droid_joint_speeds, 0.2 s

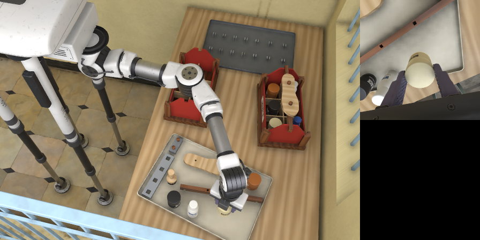R joints 1 96 97 64 82 86 -138, 791 -348 123, 2 0 -100, 96 -28 2, 48. Torso joints 609. Base. Camera 725 -746 1279, -12 51 -85, 97 23 0

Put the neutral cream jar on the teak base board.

[-0.84, 0.17, -0.24, 1.23, -0.03, 0.10, 0.72, 0.66, 0.000, 0.000, 0.000, 0.00]
